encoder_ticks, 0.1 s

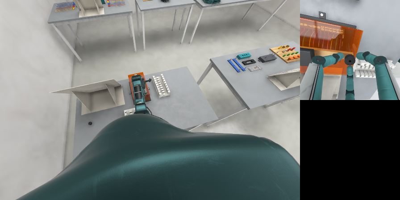R joints 7 25 74 -8 -66 -166, 559 -66 950, -11 4 -99, -93 34 11, 39, tips 0 -28 152, 24 14 152, -24 14 153. Torso joints 843. Base. Camera 91 -17 1718, 44 -13 -89, -28 -96 0
2123,2332,2885,1957,1298,163,39,0,-28,152,24,14,152,-24,14,153,843,0,0,2048

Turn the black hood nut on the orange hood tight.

2125,2337,2879,1959,1295,159,40,0,-28,152,24,14,152,-24,14,153,843,0,0,2048
